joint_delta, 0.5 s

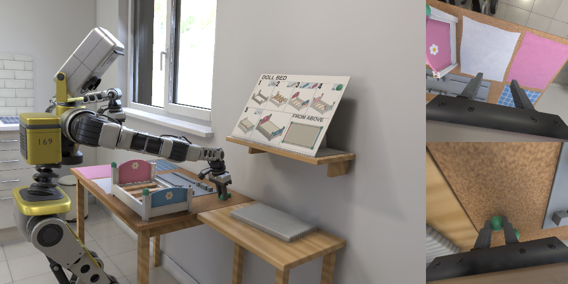R joints 75 16 -88 41 -105 64 -153, 650 -187 24, 26 0 -97, 0 100 0, 24. L joints 109 79 -92 124 -81 99 -133, 348 320 242, 9 0 -100, -1 100 0, 60. Torso joints 366. Base. Camera -316 -1362 547, 60 78 -18, 80 -60 6

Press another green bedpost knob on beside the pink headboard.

R541534500594499552555476 B500500500
